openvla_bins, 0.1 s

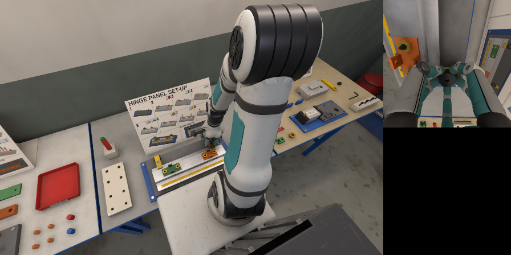R 97 63 854, 0 57 82, 49 -72 50, 30, tips 0 -22 146, 21 -8 146, 15 19 146, -13 19 146, -21 -7 146. Base. Head -23 55. Camera 818, 0 -57 -82

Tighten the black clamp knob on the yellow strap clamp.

128 127 128 129 152 162 25 128 128 128 128 128 128 128 128 128 128 128 128 128 128 128 128 128 128 128 128
